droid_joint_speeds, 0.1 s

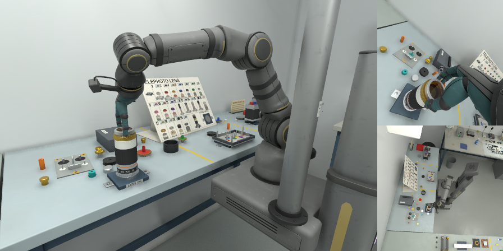R joints -66 23 10 76 -41 83 97, 292 413 153, 0 0 -100, 96 -27 0, 52, tips 15 7 105, 21 72 106, 6 72 105. Torso joints 461. Base. Camera -223 624 314, 73 -63 -27, -65 -76 2

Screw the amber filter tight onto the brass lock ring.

[0.50, -0.57, 0.16, 0.75, 0.38, -1.37, -1.74, 0.17, -0.010, 0.001, 0.000, 0.000, 0.000, 0.000, 0.000, 0.000, 0.000, 0.000, 0.000, 0.000, 0.00]
